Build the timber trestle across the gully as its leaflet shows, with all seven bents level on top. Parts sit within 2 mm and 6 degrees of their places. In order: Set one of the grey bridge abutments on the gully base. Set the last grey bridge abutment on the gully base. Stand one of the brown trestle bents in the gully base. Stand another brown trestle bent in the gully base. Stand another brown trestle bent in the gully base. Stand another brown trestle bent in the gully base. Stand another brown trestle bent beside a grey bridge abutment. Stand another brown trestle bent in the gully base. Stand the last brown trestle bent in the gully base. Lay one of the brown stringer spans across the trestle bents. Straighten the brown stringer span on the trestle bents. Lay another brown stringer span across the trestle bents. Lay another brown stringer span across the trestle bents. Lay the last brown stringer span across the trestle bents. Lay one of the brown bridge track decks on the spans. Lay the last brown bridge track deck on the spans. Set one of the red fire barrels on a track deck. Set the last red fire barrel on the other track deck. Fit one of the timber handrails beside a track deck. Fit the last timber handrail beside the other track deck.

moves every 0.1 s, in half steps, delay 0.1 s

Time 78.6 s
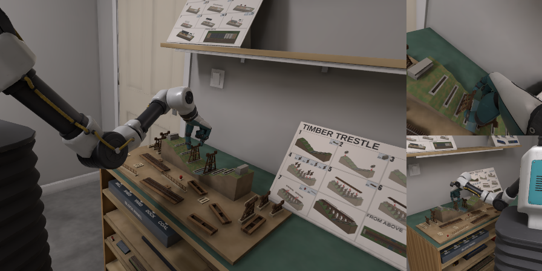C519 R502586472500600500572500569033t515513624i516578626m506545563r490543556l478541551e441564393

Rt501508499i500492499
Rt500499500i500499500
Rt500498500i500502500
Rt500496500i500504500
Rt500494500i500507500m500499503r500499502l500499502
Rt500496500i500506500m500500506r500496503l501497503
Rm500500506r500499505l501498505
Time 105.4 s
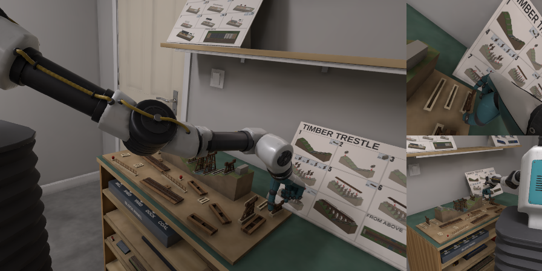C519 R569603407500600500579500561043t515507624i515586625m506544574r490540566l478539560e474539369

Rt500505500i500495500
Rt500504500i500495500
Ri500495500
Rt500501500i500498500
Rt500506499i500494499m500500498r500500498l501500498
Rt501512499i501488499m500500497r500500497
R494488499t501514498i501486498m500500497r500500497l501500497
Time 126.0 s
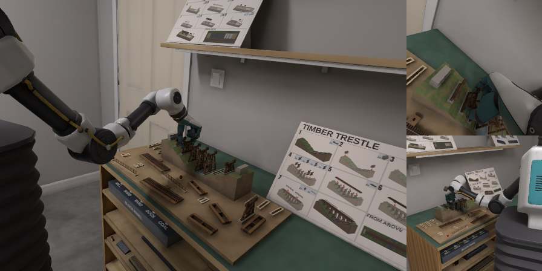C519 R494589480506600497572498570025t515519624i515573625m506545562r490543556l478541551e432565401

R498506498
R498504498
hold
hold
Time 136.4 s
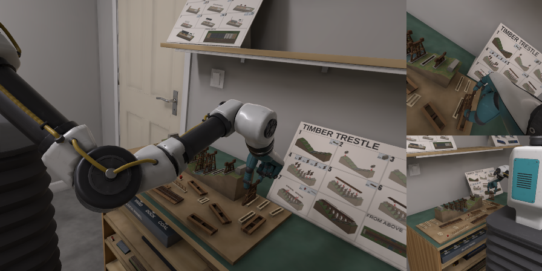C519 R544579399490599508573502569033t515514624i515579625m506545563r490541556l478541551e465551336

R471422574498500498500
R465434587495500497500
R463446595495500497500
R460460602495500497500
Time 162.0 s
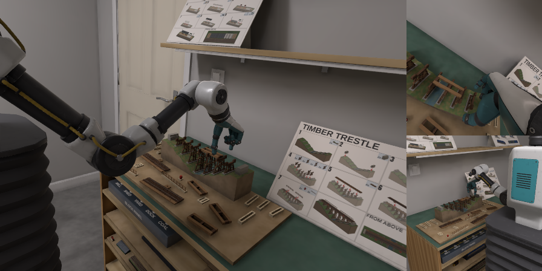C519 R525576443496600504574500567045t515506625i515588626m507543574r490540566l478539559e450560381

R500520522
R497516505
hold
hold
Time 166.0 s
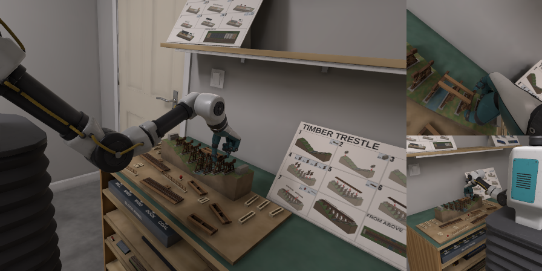C519 R525586448500600500572500570033t515513624i515579625m506543570r490540562l479539556e447560385

R494496503
Rm500500497r500501497l500501498
hold
Rm500500497l500501498
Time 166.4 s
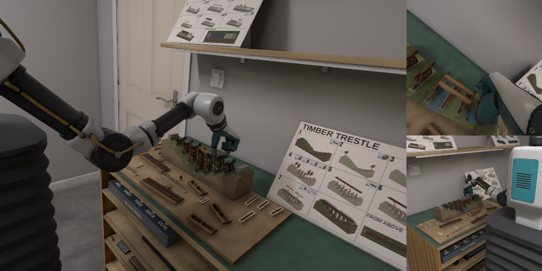C519 R525586448500600500572500570033t515513624i515579625m507543566r490540559l479539553e447560386

hold
Rm500501498r500501499l500501499
hold
Rt501507500i501493500
Rt500502500i500498500
Rt500499500i500501500m500499501r500499501l500499500
Rt500497500i500503500
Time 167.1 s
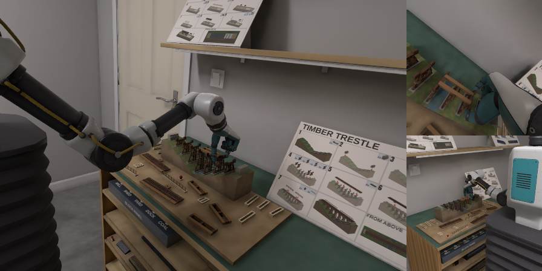C519 R525586448500600500572500570035t515512624i515580626m507544563r490541557l478541551e447560386

Rt500495500i500505500
Rt500495500i500506500m500500505r500500503l500500503
Rt500497500i500504500m500500506r500499504l501499503
Rm500500506l501499506
Rm499500506r500500505
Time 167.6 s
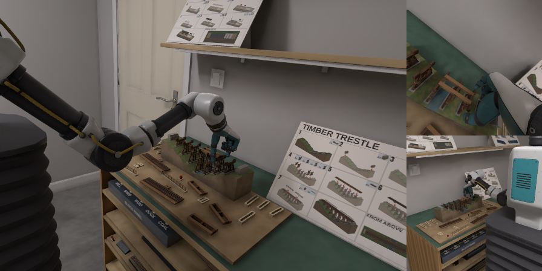C519 R525586448500600500572500570042t515507624i515586626m507543568r491540560l478540554e447560386

hold
Rr499501503l500500502
hold
R498492498m500500501r500500501l500500501
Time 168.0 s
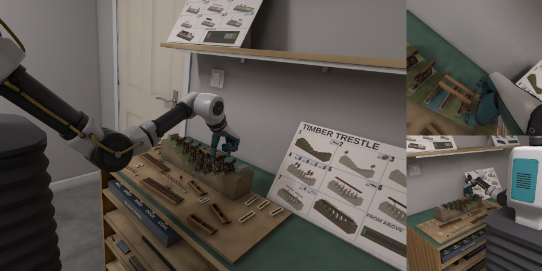C519 R525586448500600500572500570043t515507624i515586626m506543574r490540565l479539559e447560386

R496478499r500500501
R496464501t500506500i500495500
R491456508t500502500i500499500
R486458512t500506500i500495500m500500498r500500499l500500499
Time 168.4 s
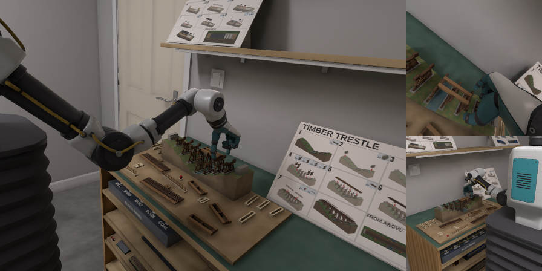C519 R525582448500600500572500570039t515510624i515584626m506543574r490540566l479539559e447559386

R475468522i500496500m501500500r500500501l501500500
R468480529i500496500r500500501
R474500525t500503500i500495500m500500501l500500501
R486512512t500503500
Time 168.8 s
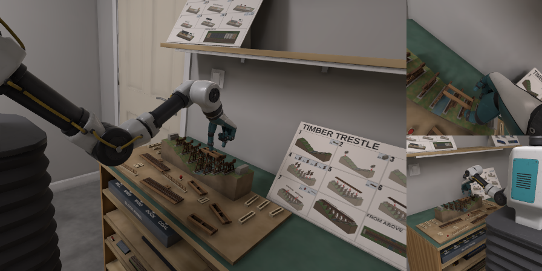C519 R521577453500600500572500570033t515514624i515580626m507543574r490540566l479539559e446558390

R496514501t501500500i500498500
Rt501505500i501494499m500500499r500500498l500500499
R498498498t500502500i500499500m500501500r500500499l501500500
Rt500504500i500496500l501500500
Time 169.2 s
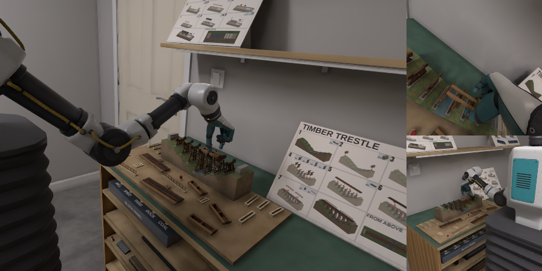C519 R520579453500600500572500570026t515518624i516574625m506543574r490540566l478539559e444559391

Rt499500500i499502500m500500501r500500501
Rt500499500
Rt500499500i500502500
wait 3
R498508500t500504500i500496500m500500499r500500499
R498520500t500508499i500492499m500500497r500500498l500500498
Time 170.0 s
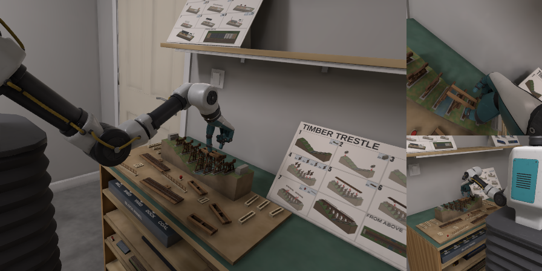C519 R520579453500600500572500570027t515518624i515575625m506543575r490540566l479539560e444559391

R496526501t500501500i500499500m500500499r499500500l499500500
R496522501i500503500m500500501r500500501l500500501
R498512498
Rt500498500
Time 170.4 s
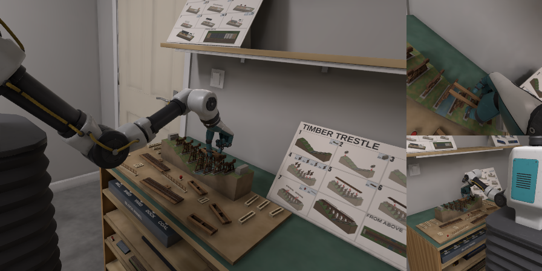C519 R520584453500600500572500570023t515521624i515574625m506543574r490540566l478539560e443560390

hold
R496496501
Rt500505500i500496500
hold
Rt500505500i500496500
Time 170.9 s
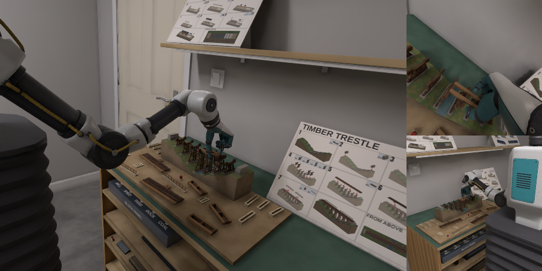C519 R520585453500600500572500570021t515522624i515573625m506543574r490540566l479539560e443560390

Rt500504500i500496500
Rt500503500i500496500
Rt500504500i500496500
Rt500502500i500498500
Rt501507498i501492498m500500498r500500498l500500498
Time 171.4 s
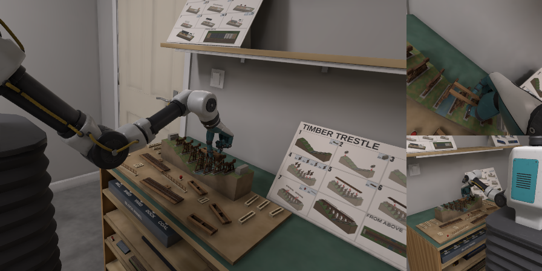C519 R520585453500600500572500570015t515526625i515569626m506543574r490540566l479539560e443560390

Rt501513496i501486496m500500497r500500497
Rt501515496i502485496m500500497r500500497l501500497
Rt501515496i502485496m500500497r500500497
R498494500m500500497r500500497l501501497
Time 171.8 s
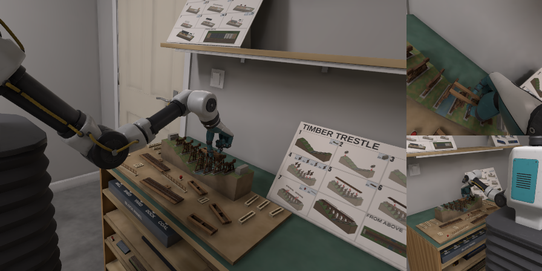C519 R520585453500600500572500570013t515528624i515567625m506544571r490540563l479539557e443560390

R498492498m500500497r500500497
Rm500500497r500500497l500500498
Rm500500497r500500497l500500498
R500496498
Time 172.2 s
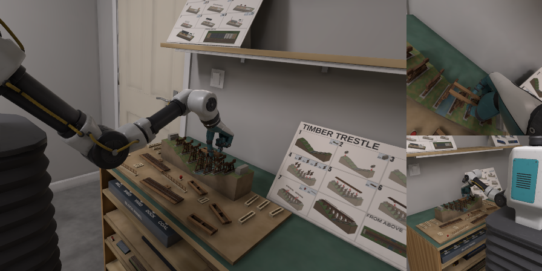C519 R520584453500600500572500570013t515527624i516567625m506544567r490540560l479540554e443560390

Rm500500497r500501498l500501498
hold
hold
Rm500501499r499501499l500501499
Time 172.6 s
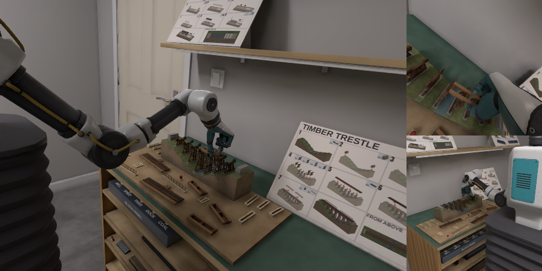C519 R520584453500600500572500570013t515527624i515567625m507544564r490541557l479541552e443560390

hold
hold
R495496497504502499500r500502499
R495496497506504501500
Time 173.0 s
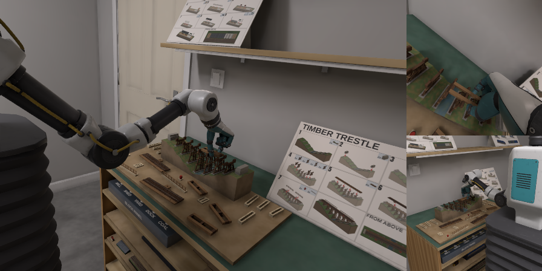C519 R520584453500600500572500570014t515527624i515567625m506545563r490542557l478542551e443560390

hold
R498496498502502502500
R498496498
hold
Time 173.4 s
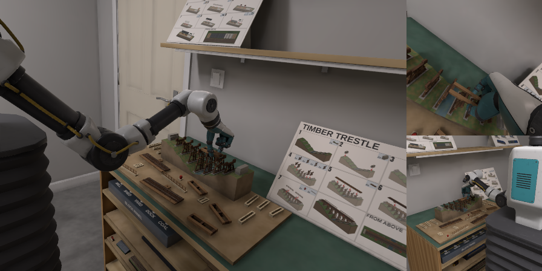C519 R520584453499600503573499568014t515527624i515567625m506545563r490543556l478542551e443561388

hold
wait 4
R498498498
R498500498
R496502499
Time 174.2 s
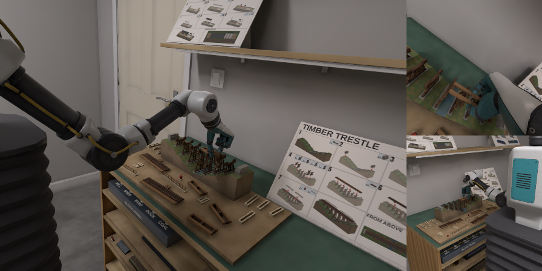C519 R520584452499600503573499568014t515527624i515567625m506545563r490543556l478542551e443561388

hold
R496498501
hold
hold
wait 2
